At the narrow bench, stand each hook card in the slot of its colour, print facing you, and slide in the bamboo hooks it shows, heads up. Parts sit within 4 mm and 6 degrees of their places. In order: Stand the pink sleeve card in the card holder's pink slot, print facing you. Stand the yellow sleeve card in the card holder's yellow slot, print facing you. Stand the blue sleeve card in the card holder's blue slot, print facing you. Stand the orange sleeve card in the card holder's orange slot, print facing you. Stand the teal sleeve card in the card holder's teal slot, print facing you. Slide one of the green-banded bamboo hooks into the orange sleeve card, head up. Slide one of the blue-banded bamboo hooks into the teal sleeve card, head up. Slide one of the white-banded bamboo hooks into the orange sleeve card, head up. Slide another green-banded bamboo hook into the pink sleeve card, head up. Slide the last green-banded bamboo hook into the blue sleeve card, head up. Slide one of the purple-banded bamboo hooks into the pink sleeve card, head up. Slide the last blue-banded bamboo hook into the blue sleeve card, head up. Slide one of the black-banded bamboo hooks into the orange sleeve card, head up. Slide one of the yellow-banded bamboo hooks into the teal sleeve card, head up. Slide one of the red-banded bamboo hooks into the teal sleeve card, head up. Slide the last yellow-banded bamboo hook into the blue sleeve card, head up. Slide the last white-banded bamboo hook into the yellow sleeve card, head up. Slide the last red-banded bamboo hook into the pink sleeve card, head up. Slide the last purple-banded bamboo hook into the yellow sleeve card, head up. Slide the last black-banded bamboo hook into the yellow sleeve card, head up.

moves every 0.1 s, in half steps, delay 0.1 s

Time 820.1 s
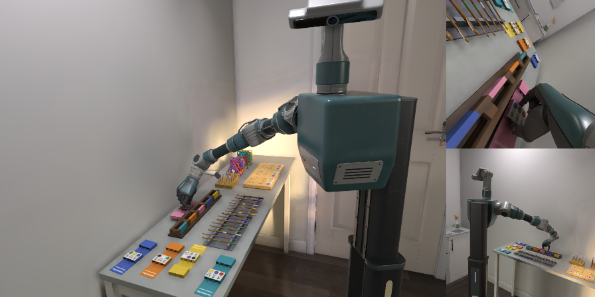C515 R447644547469595511465499406022t515521624i515572626m506544568r490541560l478540555e532560536

R502442492518496510500
R505438487531492517500
R508440483540488523500
R510450482546486525500
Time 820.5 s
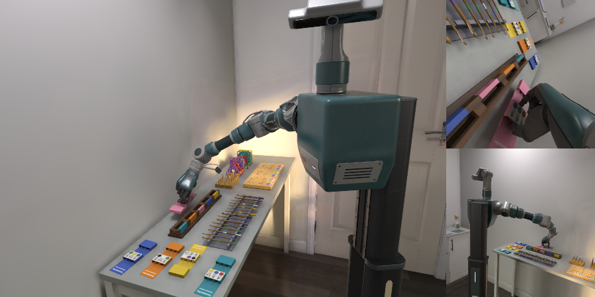C515 R447634546459588526469513406022t515521624i515572626m506544568r490541560l478540555e542548543

R515460481549484521500
R516466481547484519500
R518470484544484516500
R518476484542482513500
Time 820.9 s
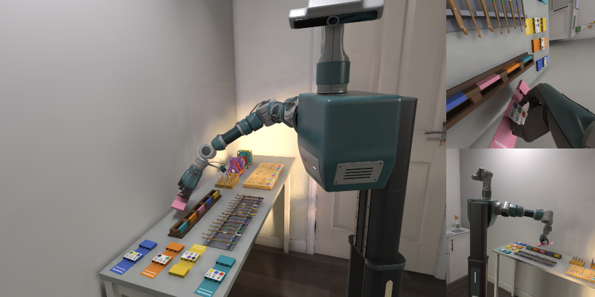C515 R450626544443567548475542413022t515521624i515572626m506544568r490541560l478540555e550539546

R518478484543480511500
R520480484543480510500
R523480487545478510500
R526484485547474508500
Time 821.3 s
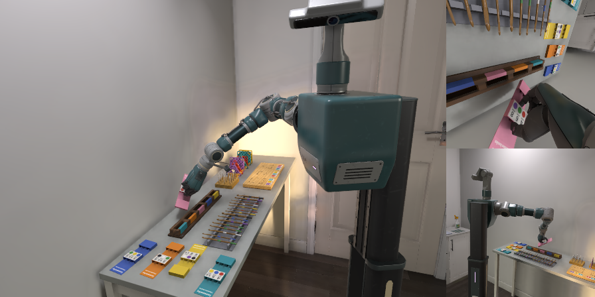C515 R453621542431546556483565426022t515521624i515572626m506544568r490541560l478540555e553535546

R527484488547472508500
R527484488545470508500
R528486492544468506500
R528488492544466506500
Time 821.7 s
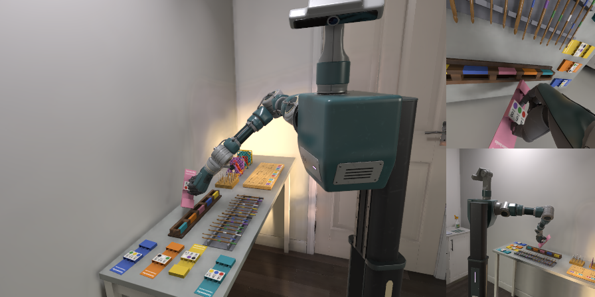C515 R457618540420528553492582444022t515521624i515572626m506544568r490541560l478540555e556531547

R528490494544464506500
R528490494542462505500
R528492494540462505500
R530494496538462504500e518490500
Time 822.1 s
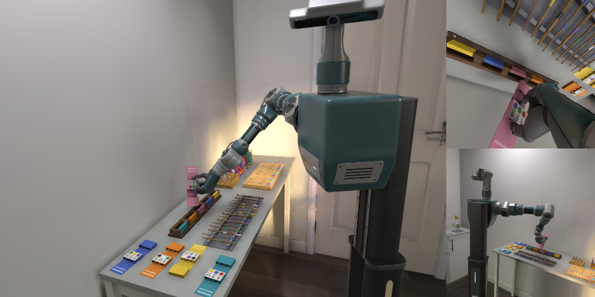C515 R463616539406510534500596472022t515521624i515572626m506544568r490541560l478540555e559528547

R527496498536462506500
R525496499534464505500
R520500500530468505500
R511504505523474505500
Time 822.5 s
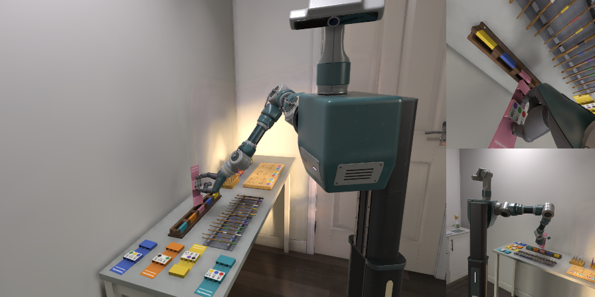C515 R467615538401501512500600494022t515521624i515572626m506544568r490541560l478540555e562526547

R501508506516482503500
R490510506508490502500
R487506505
hold
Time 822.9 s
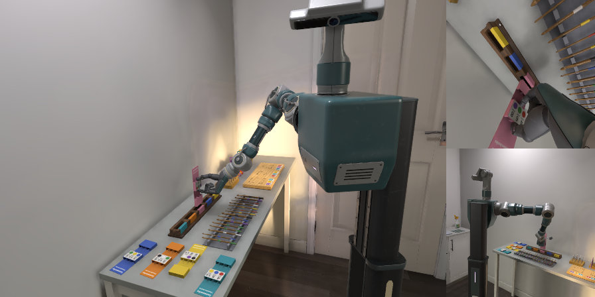C515 R466617540400499506499600499022t515521624i515572626m506544568r490541560l478540555e561527547

R497498497
hold
R501498496
hold
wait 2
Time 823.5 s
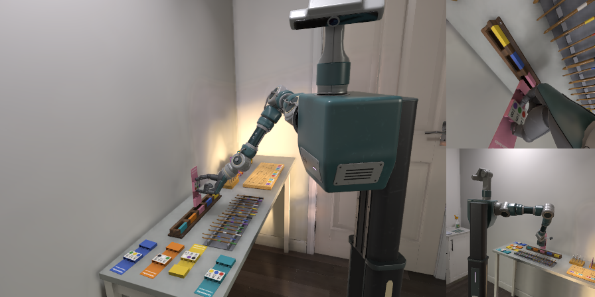C515 R465617540400499506499600498022t515521624i515572626m506544568r490541560l478540555e561528547

hold
R500498498
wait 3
R496506499
R496512501502502500500
R496516499
R500516498
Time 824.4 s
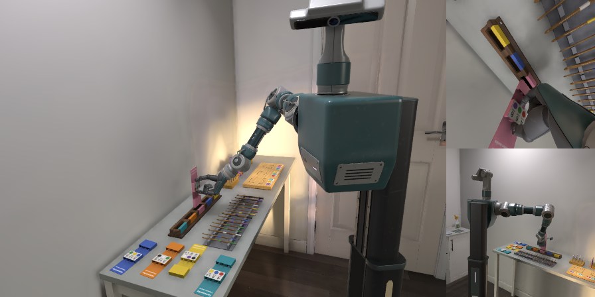C515 R464619541400499507499600499022t515521624i515572626m506544568r490541560l478540555e560529547

R501520496
R502522498
R502526498
R500524498
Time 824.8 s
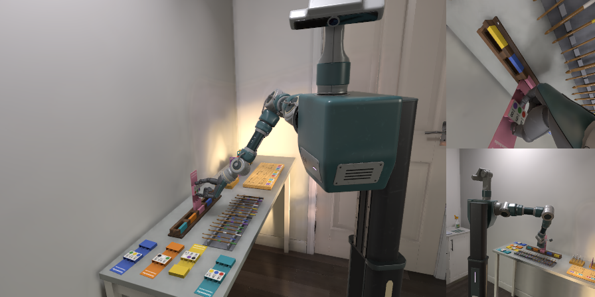C515 R464624541400499507499600499022t515521624i515572626m506544568r490541560l478540555e558532547

R501520496
R500512498
R500506498
R500502498
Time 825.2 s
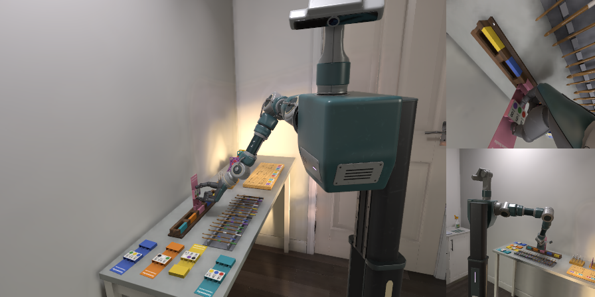C515 R464627541400499507499600499022t515521624i515572626m506544568r490541560l478540555e556535547

hold
hold
hold
Rt500502500i501497500
Rt499500500i500499500
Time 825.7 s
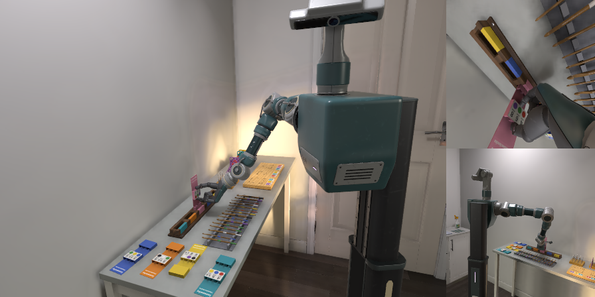C515 R464628541400499507499600499023t515520624i515572626m506544568r490541560l478540555e556535547

Rt500499500i500501500
Rt500498500i500502500
Rt500498500i500503500
Rt500497500i500503500
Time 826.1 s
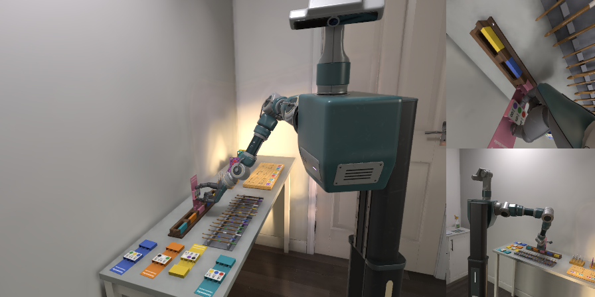C515 R464628541400499507499600499026t514518624i515575626m506544568r490541560l478540555e556535547

Rt500498500i500504500m500500501r500500501l500500501
Ri500502500m500499503r500500502l500500502
Rm500499505r500499504
Rl501500502
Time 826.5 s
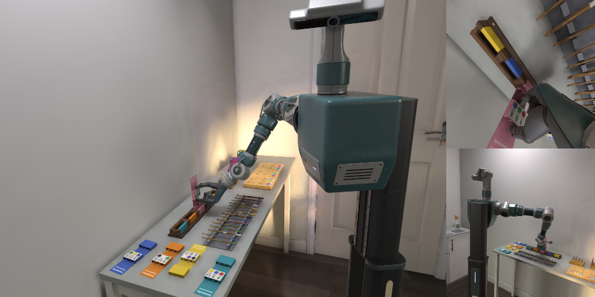C515 R464628541400499507499600499029t514517624i515577626m506543572r490540563l478540556e556535547

Rm500500503r500499503
Rr500500502l500500502
R503498495i500499500
R508498493l500500501
R514498493
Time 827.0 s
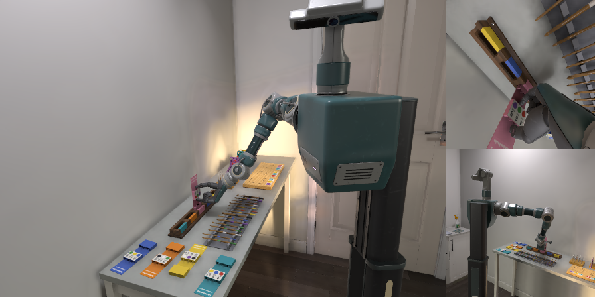C515 R465628540400499507499600499028t514517624i515577626m506543574r490540566l478540559e556535547

R521498490
R527496479496504499500l501499501
R533496462489510495500
R528496441476520489500
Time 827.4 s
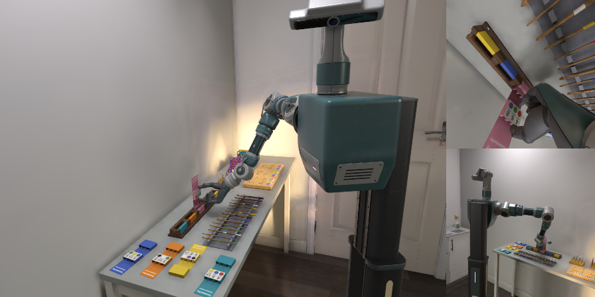C515 R470627536401502511501600494028t514517624i515577626m506543574r490540566l479539560e557533547

R516500420463532484500
R502504406454540477500
R495508403450542475500
R490508408448542474500
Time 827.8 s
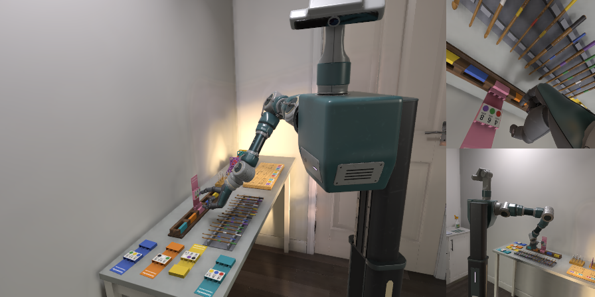C515 R472629521407521530510594466028t514517624i515577626m506543574r490540566l479539560e555535547

R487508409448542474500
R485508411449542472500
R483508410449542470500e453532490
R482508414449542470500e448528486
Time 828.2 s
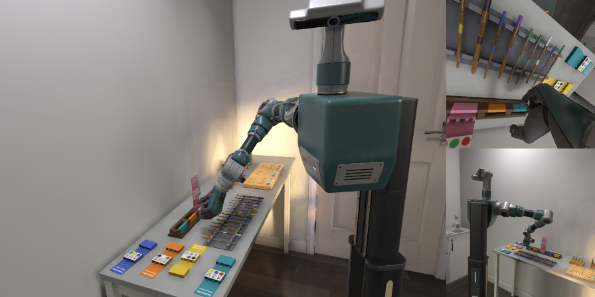C515 R470632504425551542512573433028t514517624i515577626m506543574r490540566l479539560e548542545

R482508416449542470500
R483510418452542469500
R481508420452542469500
R483510420452542469500
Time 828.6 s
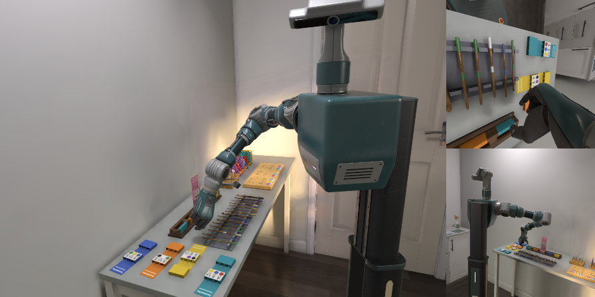C515 R466635485454581536500541409028t514517624i515577626m506543574r490540566l479539560e537548542

R482510422452542469500
R484512423452542469500
R482512424452542469500
R487516431456540470500
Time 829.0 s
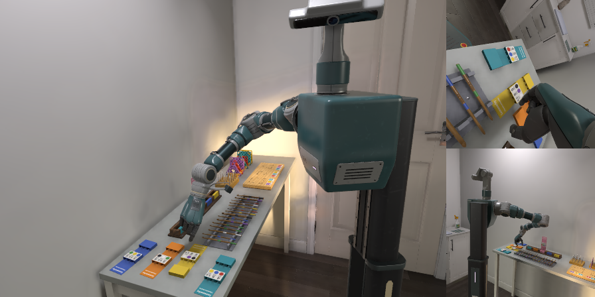C515 R464638471480596519481515403028t514517624i515577626m506543574r490540566l479539560e530554537

R489516438461536473500
R492518451470528479500
R495520466480518487500
R498516481489510493500
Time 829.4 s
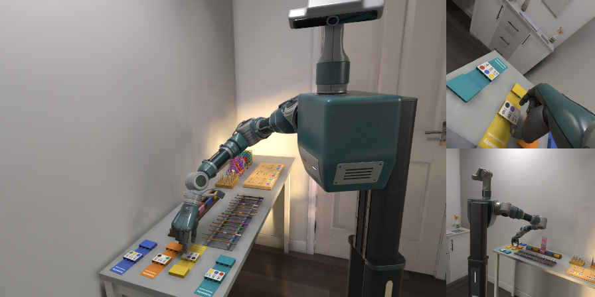C515 R462642460497600500463499407028t514517624i515577626m506543574r490540566l479539560e526560533

R502508490
hold
hold
hold
hold
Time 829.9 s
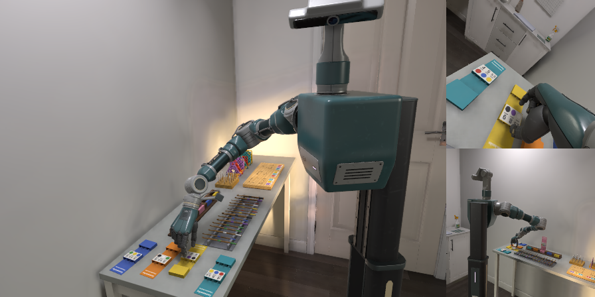C515 R462643459498600498461497408028t514517624i515577626m506543574r490540566l479539560e526561533

hold
R502504498500500500500
R502512498
R504518499
R505520497
R505520497
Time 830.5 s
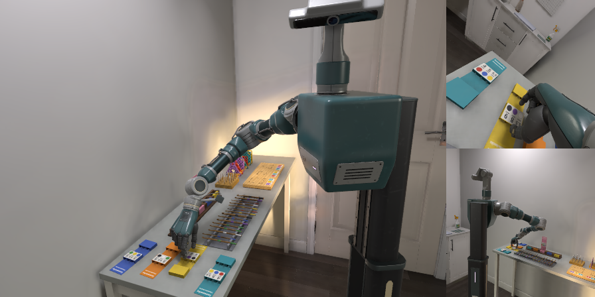C515 R463646460498600497461497408028t514517624i515577626m506543574r490540566l479539560e526562532

R502518498
R502512498
R500506498500500500500
hold
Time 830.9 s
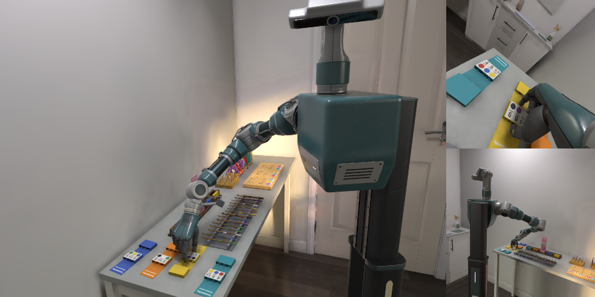C515 R463649459499600497461497408028t514517624i515577626m506543574r490540566l479539560e525564531

hold
hold
Rt500505500i500493500
R502500498
Rt500505500i500493500
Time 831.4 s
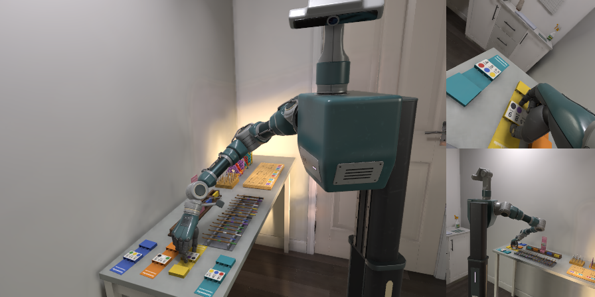C515 R463649460499600497461497408024t515519624i515573626m506543574r490540566l479539560e525564531

Rt500505500i500497499
Rt501503499i501493498
Rt501505499i501491498m500500497r500500497l500500498
hold
Rt500506499i501493499m500500497r500500497l501500497
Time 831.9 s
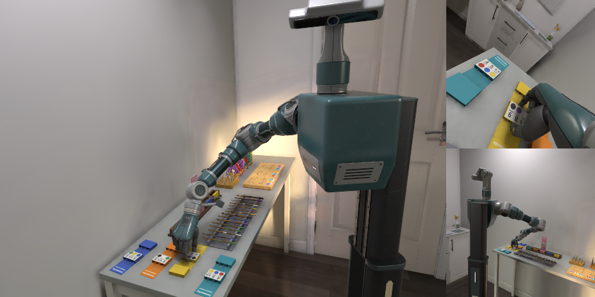C515 R463649460499600497461497408023t515519624i515570625m506543571r490540563l479539557e525564531

Ri501494499m500500497r500500497
Rm500500497l501501498
hold
Rm500501498r500501498l500501498
hold
R503496497
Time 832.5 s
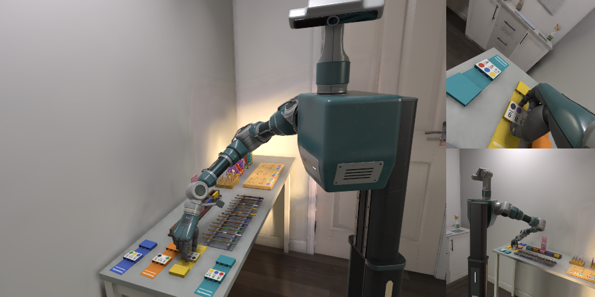C515 R463649460499600497461497408023t515519624i515570625m506544567r490541560l479540554e525564531

R503494497
R500490498
R500486498
R502482498
